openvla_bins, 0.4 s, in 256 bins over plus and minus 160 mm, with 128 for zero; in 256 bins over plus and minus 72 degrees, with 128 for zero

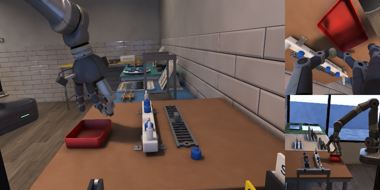R -120 42 654, 28 89 37, -66 -10 74, 18, tips 0 -21 175, 30 107 170, 0 20 177, -30 107 170. Camera 296, -5 -97 -25

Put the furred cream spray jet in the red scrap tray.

94 138 126 139 149 129 6 128 128 128 128 128 128 128 128 128 128 128 128
